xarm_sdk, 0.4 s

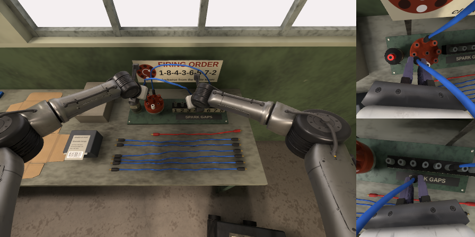R 677 -76 130, 47 11 -88, 27 -96 3, 14. L 702 167 162, 48 -12 -87, -26 -97 -1, 14. Base. Head 0 58. Camera 229 0 711, 53 0 -85, 0 -100 0
right.set_servo_cartesian([677.2, -75.7, 129.8, 178.3, -28.7, 16.4])
right.set_gripper_position(126)
left.set_servo_cartesian([702.4, 166.8, 161.6, -179.4, -29.4, -15.4])
left.set_gripper_position(126)
base.move(0.0, 0.0, 0.0)
head.move(-0.1, 57.9)

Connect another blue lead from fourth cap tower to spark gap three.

right.set_servo_cartesian([710.4, -65.0, 112.0, 178.8, -28.8, 15.5])
right.set_gripper_position(1)
left.set_servo_cartesian([736.3, 156.3, 143.9, -180.0, -29.2, -14.8])
left.set_gripper_position(3)
base.move(-0.1, 0.1, 0.0)
